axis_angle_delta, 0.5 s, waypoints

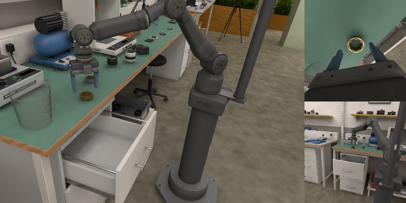R 440 558 958, 0 0 -100, -52 -85 0, 83. Camera -186 1242 1424, 35 -79 -50, -89 -45 9

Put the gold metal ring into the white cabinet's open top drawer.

position: -0.2 0.1 -4.0; rotation: -0.15 0.19 -0.97 0.1
